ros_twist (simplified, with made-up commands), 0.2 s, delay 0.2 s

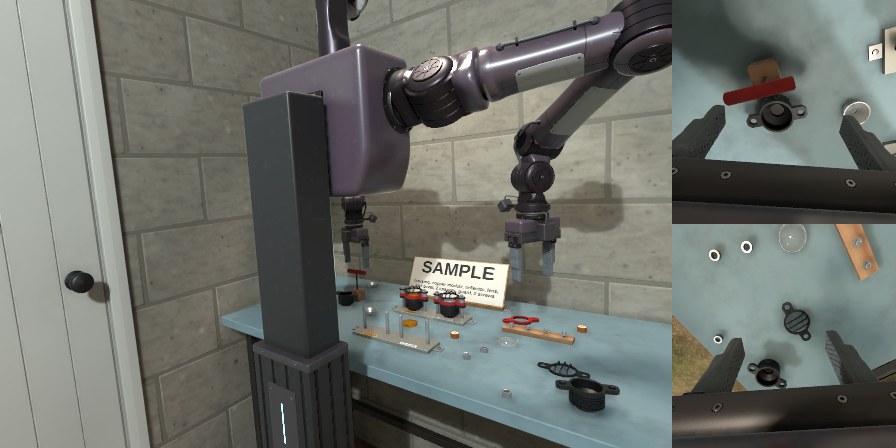R 293 -324 207, 0 0 -100, 88 -47 0, 77. L 434 287 148, 0 0 -100, -32 -95 0, 110. Base. Camera -604 -562 439, 74 66 -11, 66 -75 -7

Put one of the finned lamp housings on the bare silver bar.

right_twist: {linear: {x: -0.088, y: -0.080, z: -0.093}, angular: {x: 0.01, y: 0.00, z: 0.63}}
right_gripper: {position: 0.077}
left_twist: {linear: {x: -0.002, y: -0.001, z: 0.001}, angular: {x: 0.00, y: 0.00, z: 0.00}}
left_gripper: {position: 0.110}
cmd_vel: {linear: {x: 0.000, y: 0.000}, angular: {z: 0.00}}
